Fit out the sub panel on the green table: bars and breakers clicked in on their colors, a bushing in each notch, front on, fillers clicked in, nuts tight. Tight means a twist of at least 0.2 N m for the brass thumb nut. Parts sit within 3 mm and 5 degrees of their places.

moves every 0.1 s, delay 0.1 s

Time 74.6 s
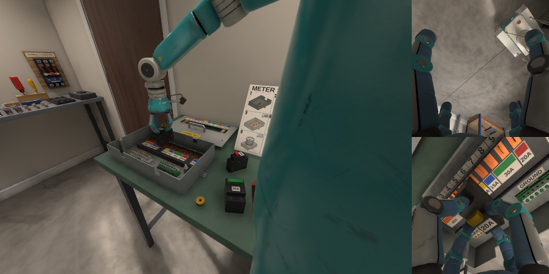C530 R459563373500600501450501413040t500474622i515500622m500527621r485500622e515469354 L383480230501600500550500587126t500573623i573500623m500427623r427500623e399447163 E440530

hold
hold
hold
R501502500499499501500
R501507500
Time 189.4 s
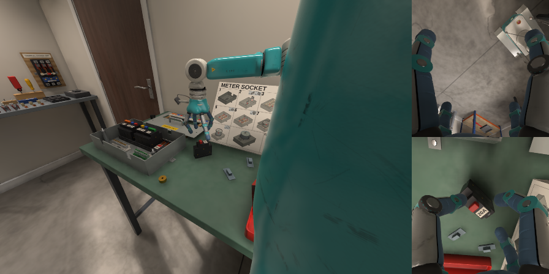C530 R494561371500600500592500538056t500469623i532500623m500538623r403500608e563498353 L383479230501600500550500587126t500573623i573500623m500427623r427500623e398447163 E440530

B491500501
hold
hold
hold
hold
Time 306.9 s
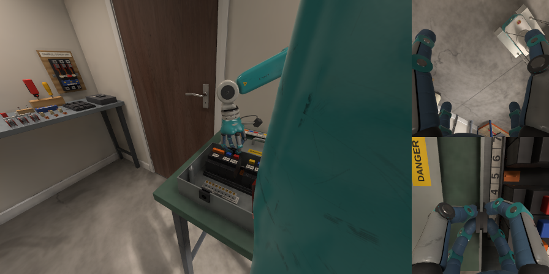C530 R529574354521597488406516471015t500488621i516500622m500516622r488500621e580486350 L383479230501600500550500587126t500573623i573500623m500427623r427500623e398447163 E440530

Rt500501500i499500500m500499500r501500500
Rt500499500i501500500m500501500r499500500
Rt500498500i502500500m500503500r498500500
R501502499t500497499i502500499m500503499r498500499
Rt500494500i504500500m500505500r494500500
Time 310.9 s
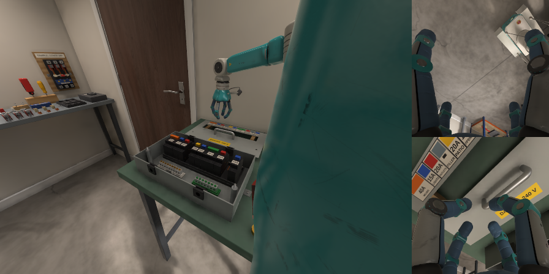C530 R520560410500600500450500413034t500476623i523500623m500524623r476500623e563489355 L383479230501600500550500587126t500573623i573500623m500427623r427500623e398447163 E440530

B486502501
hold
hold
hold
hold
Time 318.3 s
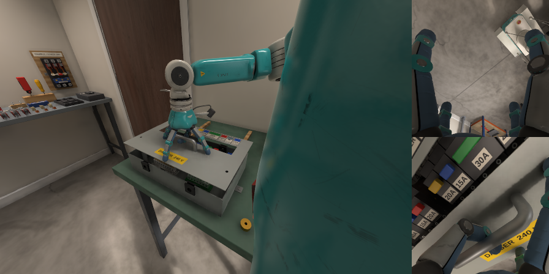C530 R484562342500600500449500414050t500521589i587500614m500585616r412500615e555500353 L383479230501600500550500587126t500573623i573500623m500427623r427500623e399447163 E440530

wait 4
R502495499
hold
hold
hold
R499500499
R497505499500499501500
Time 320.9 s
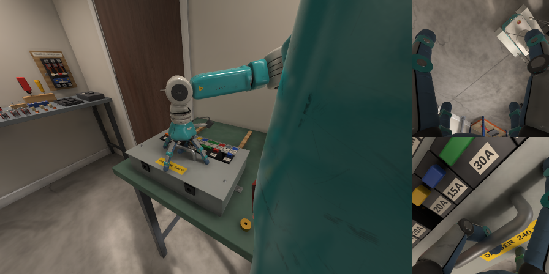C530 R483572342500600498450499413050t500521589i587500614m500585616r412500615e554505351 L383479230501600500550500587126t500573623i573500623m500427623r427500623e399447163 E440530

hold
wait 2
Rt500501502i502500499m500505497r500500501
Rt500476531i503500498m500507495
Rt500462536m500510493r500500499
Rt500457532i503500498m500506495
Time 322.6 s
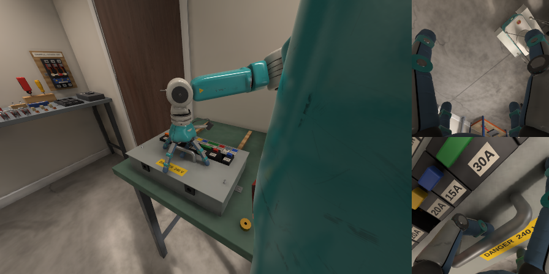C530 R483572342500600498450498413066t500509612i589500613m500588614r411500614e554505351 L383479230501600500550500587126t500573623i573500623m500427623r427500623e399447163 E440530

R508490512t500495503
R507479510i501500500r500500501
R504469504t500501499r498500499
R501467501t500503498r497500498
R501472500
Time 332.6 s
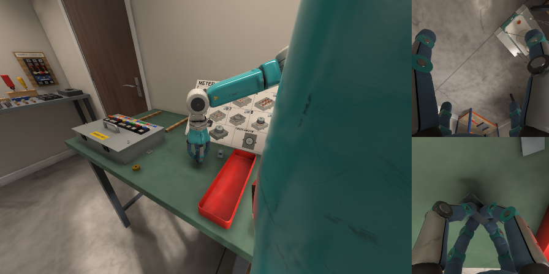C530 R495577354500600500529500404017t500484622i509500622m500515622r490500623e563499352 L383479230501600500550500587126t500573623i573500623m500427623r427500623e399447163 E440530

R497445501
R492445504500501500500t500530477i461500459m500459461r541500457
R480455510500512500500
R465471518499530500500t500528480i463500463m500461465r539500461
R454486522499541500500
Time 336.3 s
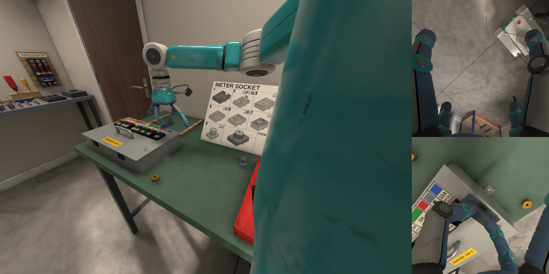C530 R465551368500600501451500413017t500485622i592500611m500515622r406500609e532497357 L383479230501600500550500587126t500573623i573500623m500427623r427500623e395447165 E440530

B567501503
B566501502
B562501499
B556501498
B550501498
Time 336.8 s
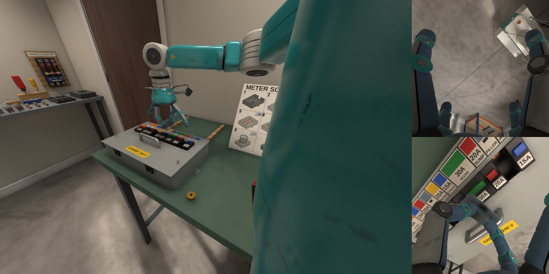C530 R465552368500600500451500413017t500485622i592500611m500515622r406500609e534497356 L383479230501600500550500587126t500573623i573500623m500427623r427500623e396447164 E440530

B541501498
B531501498
B521501498
hold
hold
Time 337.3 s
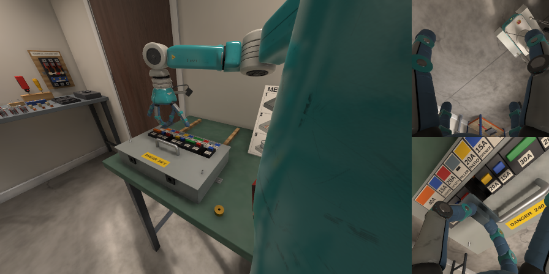C530 R465552368500600500451500413017t500485622i592500611m500515622r406500609e537497354 L383479230501600500550500587126t500573623i573500623m500427623r427500623e399446163 E440530

hold
hold
hold
R501507500501501501500 B500500500
R504515500502502502500
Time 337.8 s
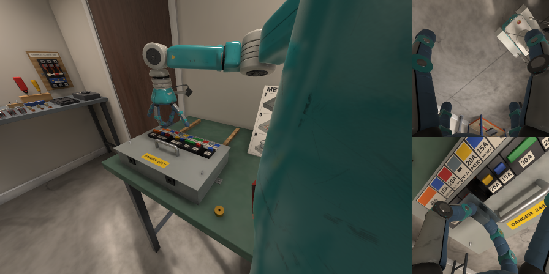C530 R465552368500600501451500413017t500485622i592500611m500515622r406500609e537497355 L383479230501600500550500587126t500573623i573500623m500427623r427500623e399447163 E440530

R505520500
R503521499501501501500
R502519499
R501514499
R500506500
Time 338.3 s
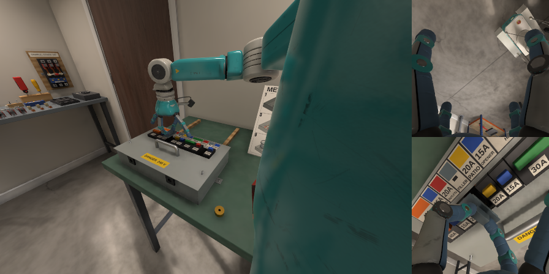C530 R466562368498600503449501414017t500485622i592500611m500515622r406500609e538501353 L383479230501600500550500587126t500573623i573500623m500427623r427500623e399447163 E440530

hold
hold
hold
R502503499501500501500
R503507498502501501500
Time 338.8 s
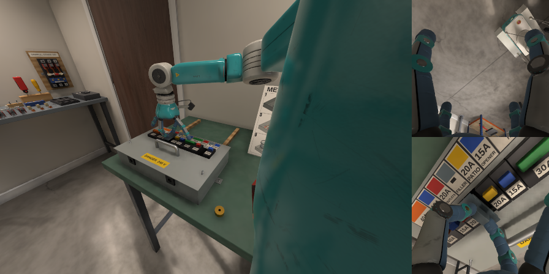C530 R466564368498600503449501414017t500485622i592500611m500515622r406500609e538502353 L383479230501600500550500587126t500573623i573500623m500427623r427500623e399447163 E440530

R502510498
R500510499
R501511499
R501511499
R502514499
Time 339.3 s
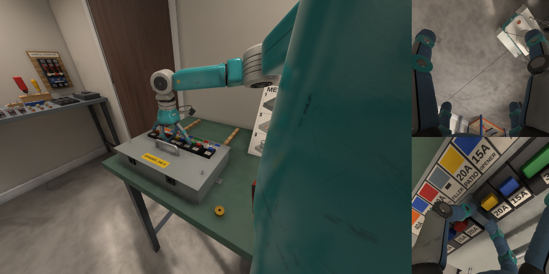C530 R466569368497600505448502414017t500484622i593500610m500515622r406500609e538505352 L383479230501600500550500587126t500573623i573500623m500427623r427500623e399447163 E440530

R502518499
R502518499i504500496r497500497
R502516499i505500496
R502509499i506500495
R502502499i507500494
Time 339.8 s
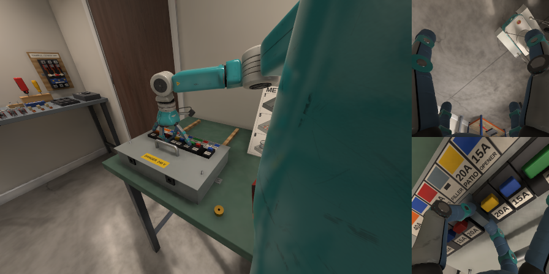C530 R466570368497600505448503414017t500484621i596500608m500514621r406500609e537505352 L383479230501600500550500587126t500573623i573500623m500427623r427500623e398447164 E440530

R502498499i503500497r496500497
R502494499i499500501
R502494499
hold
hold
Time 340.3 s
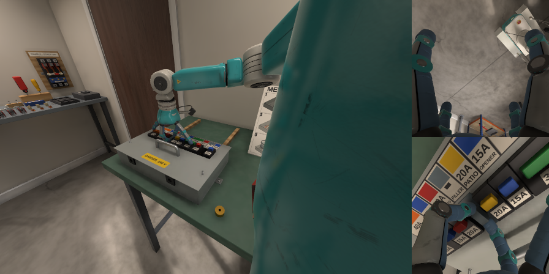C530 R467569368498600504448502414017t500484621i598500606m500514622r403500607e538504352 L383479230501600500550500587126t500573623i573500623m500427623r427500623e399446163 E440530

Rt500514493i498500501m500473480
Rt500491504m500503497
Rt500488505m500511499
Rt500487504m500511498
Rt500495501m500513499
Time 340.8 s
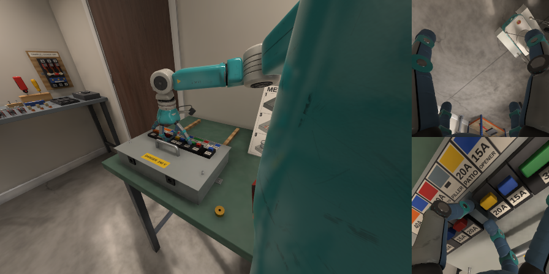C530 R466568368497600505448503414029t500475625i594500609m500518620r403500607e538504352 L383479230501600500550500587126t500573623i573500623m500427623r427500623e399447163 E440530

Rt500504498i503500498m500503502
Rt500508497i504500497m500498503
Rt500507498m500494503
hold
hold
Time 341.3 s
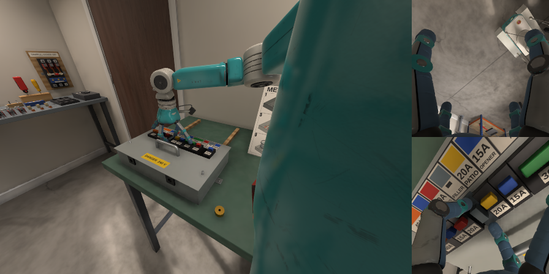C530 R466568368497600504448502414030t500479624i597500607m500523623r403500607e538504352 L383479230501600500550500587126t500573623i573500623m500427623r427500623e399447163 E440530

hold
hold
R501486500
R502474501
R508465506500497500500
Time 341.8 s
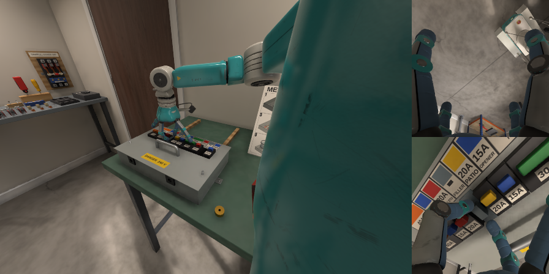C530 R467563368497600504448502414027t500480624i598500607m500520623r403500607e539502353 L383479230501600500550500587126t500573623i573500623m500427623r427500623e399447163 E440530

R517465511500493500500
R528476520499489499500
R536490526498485498500
R538498529498484498500
R536499527499484498500
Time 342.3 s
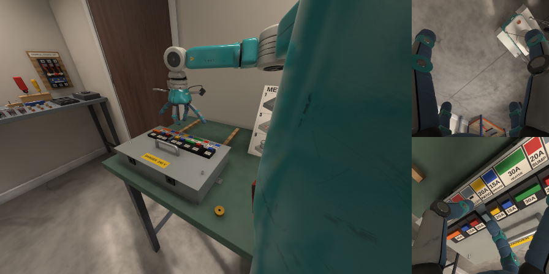C530 R481553379499600502468501405027t500480624i598500607m500520623r403500607e550492356 L383479230501600500550500587126t500573623i573500623m500427623r427500623e398447163 E440530

R529499521499488498500
R520499514499492499500
R511499507500496500500
R504498502500498500500
hold
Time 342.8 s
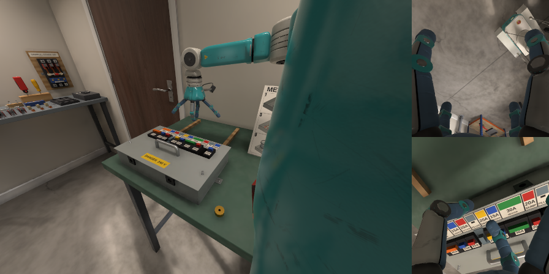C530 R490553386500600500481500402027t500480624i598500607m500520623r403500607e556489356 L383479230501600500550500587126t500573623i573500623m500427623r427500623e398447163 E440530

hold
R500499500
B496500500
B488500500
B479500500
B470500501
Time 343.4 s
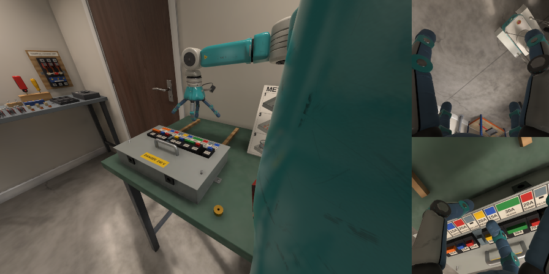C530 R490554386501600500482500402027t500480624i598500607m500520623r403500607e558489355 L383480230501600499550500587126t500573623i573500623m500427623r427500623e401446162 E440530

B462500501
B455500501
B449500501
L502498499 B443500502
B437500502
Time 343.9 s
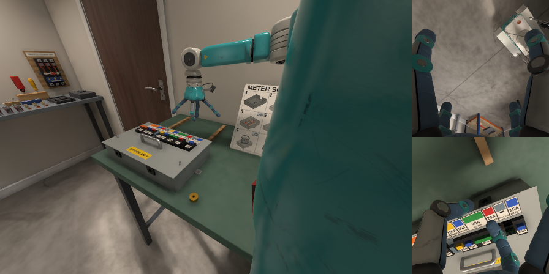C530 R490553386500600500481500402027t500480624i598500607m500520623r403500607e559489355 L383479230501600500550500587126t500573623i573500623m500427623r427500623e402446161 E440530

B433500502
B431499502
B430499502
B429500501
B430500500
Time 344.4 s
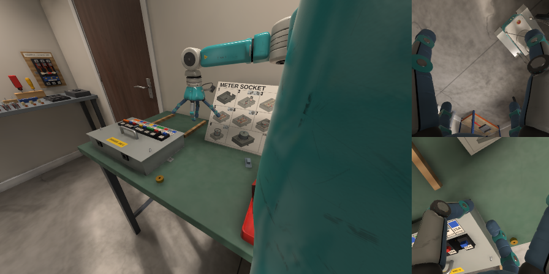C530 R490553386500600500481500402027t500480624i598500607m500520623r403500607e559489354 L383479230501600500550500587126t500573623i573500623m500427623r427500623e402446161 E440530

B433500501
B435500501
B440500501
B446500501
B452500501
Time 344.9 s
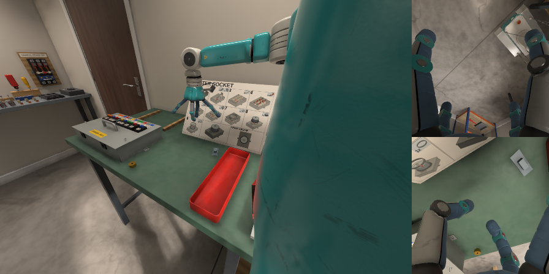C530 R490553386500600500481500402027t500480624i598500607m500520623r403500607e558489355 L383479230501600500550500587126t500573623i573500623m500427623r427500623e401447162 E440530

B459500501
B466500501
B475500502
B484500502
hold
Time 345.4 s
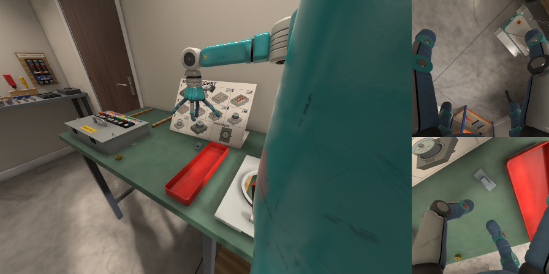C530 R490553386500600500482500402027t500480624i598500607m500520623r403500607e555489357 L383479230501600500550500587126t500573623i573500623m500427623r427500623e399447163 E440530

hold
hold
hold
hold
hold
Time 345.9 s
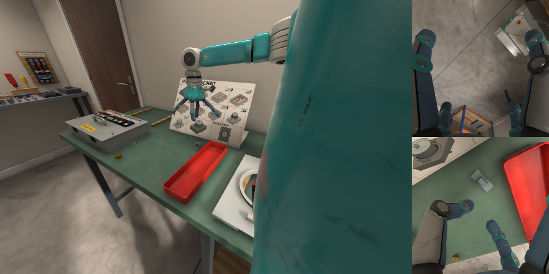C530 R490553386500600500481500402027t500480624i598500607m500520623r403500607e556489356 L383479230501600500550500587126t500573623i573500623m500427623r427500623e399447163 E440530

hold
hold
hold
hold
R503513498t500497500i482500513m500504501r518500513 B500500500
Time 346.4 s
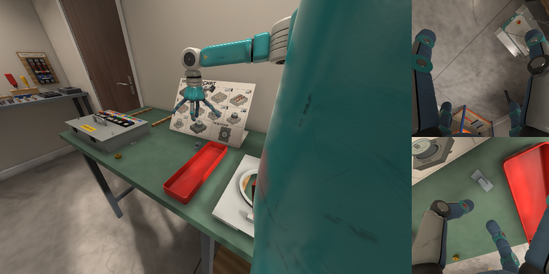C530 R490553386500600500481500402027t500480624i598500607m500520623r403500607e556489356 L383479230501600500550500587126t500573623i573500623m500427623r427500623e399447163 E440530

R505528498i463500516r536500516
R507541498i465500515r535500515
R506546498i475500507r525500507
R504540498i484500502r516500502
R502528499i487500500r513500500
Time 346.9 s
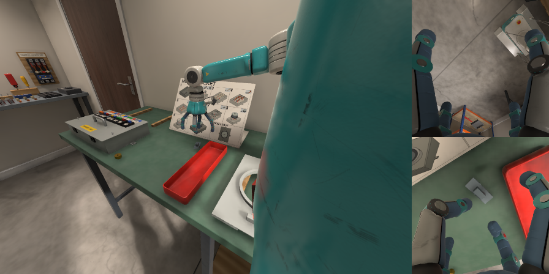C530 R493572385500600500482500402033t500477624i562500623m500524623r438500623e554499354 L383479230501600500550500587126t500573623i573500623m500427623r427500623e398447163 E440530

R501514500i488500500r512500500
Ri488500500r511500500
Ri488500500r512500500
Ri488500500r512500500
Ri488500500r512500500
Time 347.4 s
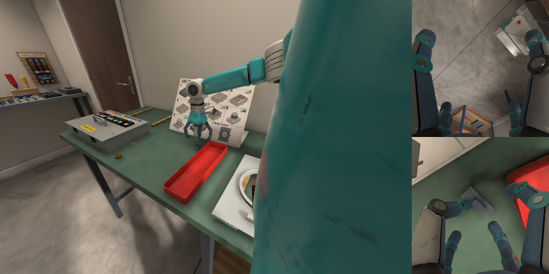C530 R493578385500600500482500402034t500477624i546500623m500524624r453500623e553501353 L383479230501600500550500587126t500573623i573500623m500427623r427500623e399447163 E440530

Ri488500500r512500500
Ri488500500r512500500
Ri488500500r512500500
Rt500505498i493500498m500491497r508500498
Rt500499500i498500500m500500499r502500500
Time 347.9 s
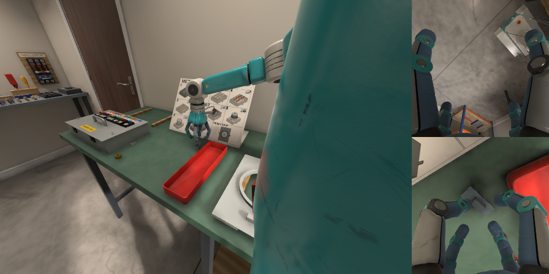C530 R493577385500600500482500402033t500477624i528500623m500524623r471500623e554501353 L383479230501600500550500587126t500573623i573500623m500427623r427500623e399447163 E440530

Rt500499500i497500500m500501500r503500500
hold
hold
Ri491500500r509500500
hold
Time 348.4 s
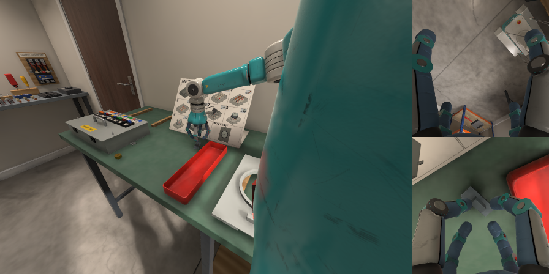C530 R493577385500600500482500402033t500477623i524500623m500523623r475500623e554501353 L383479230501600500550500587126t500573623i573500623m500427623r427500623e399447163 E440530

hold
hold
hold
hold
hold
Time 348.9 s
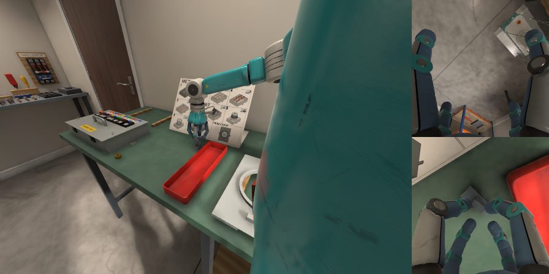C530 R493577385500600500482500402034t500477623i517500623m500524623r483500623e554501353 L383479230501600500550500587126t500573623i573500623m500427623r427500623e399447163 E440530

hold
hold
R499508500
R497517500
R498519500
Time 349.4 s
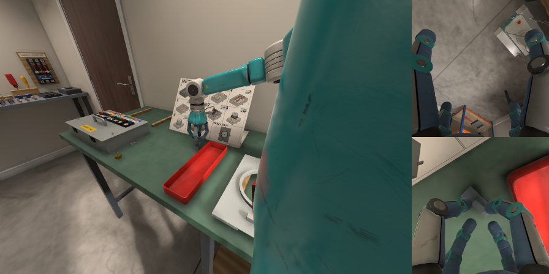C530 R492580385500600500482500402034t500477623i517500623m500524623r483500623e552503353 L383479230501600500550500587126t500573623i573500623m500427623r427500623e398447163 E440530

R499515500
R501508500
hold
hold
hold
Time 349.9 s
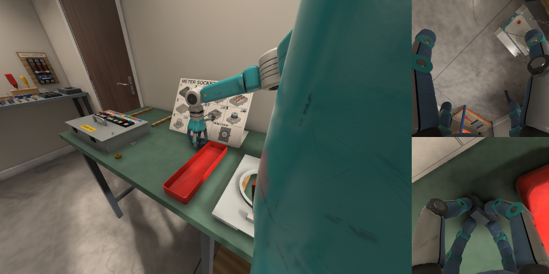C530 R492586385500600500482500402034t500477623i517500623m500524623r483500623e550505352 L383479230501600500550500587126t500573623i573500623m500427623r427500623e399447163 E440530

Rt500505500i496500500m500496500r504500500
Ri495500500m500495500r505500500
Rt500506500m500495500
Rt500506500i495500500m500495500r505500500
Rt500505500i495500500m500495500r505500500
Rt500506500i495500500m500495500r505500500
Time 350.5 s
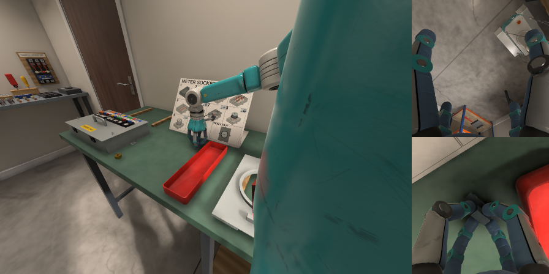C530 R492586385500600500482500402022t500483624i512500623m500519623r488500623e550505352 L383479230501600500550500587126t500573623i573500623m500427623r427500623e399447163 E440530

Rt500509495i488500493m500487494r513500493
R500499499t500525482i467500471m500465474r533500471
Rt500536466i457500445m500455449r543500445
Rt500537462i457500439m500454442r543500438
R501496499t500536464i458500441m500455444r543500441
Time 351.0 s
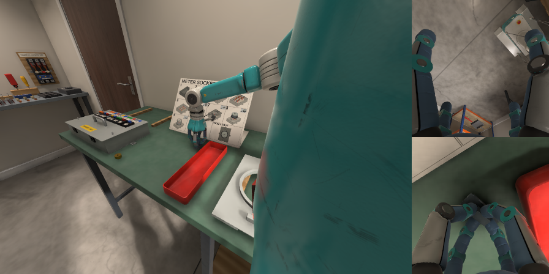C530 R492586385500600500482500402017t500486622i509500622m500516622r491500622e550505352 L383479230501600500550500587126t500573623i573500623m500427623r427500623e399447163 E440530

R501484500i458500442
R501469500t500535466
R500456500m500455445
R500448499
R497445497
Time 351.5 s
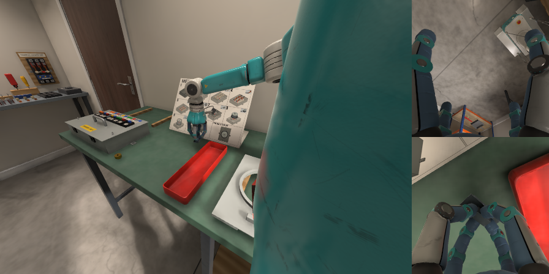C530 R492572385500600500482500402016t500486622i509500622m500516622r491500622e555496355 L383479230501600500550500587126t500573623i573500623m500427623r427500623e399447163 E440530

R490448493500502501500
R477461485500509500500
R464476477499516500500
R457489473499518500500
R457496473500517500500
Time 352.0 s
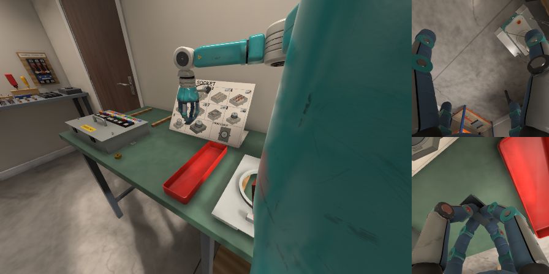C530 R480552378500600500466500406016t500486622i509500622m500516622r491500622e547492357 L383479230501600500550500587126t500573623i573500623m500427623r427500623e398447163 E440530

R466499477500514500500
R476498484500510500500
R488498492500505500500
R497499497
hold
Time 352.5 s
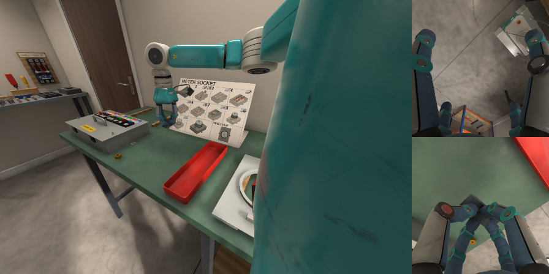C530 R466552369500600500449500414016t500486622i509500622m500516622r491500622e537495355 L383479230501600500550500587126t500573623i573500623m500427623r427500623e399447163 E440530

hold
Ri463500461r537500460
Ri487500488r514500487
Ri515500502m500455444r485500502
Ri527500507r473500507
Ri526500507r474500507
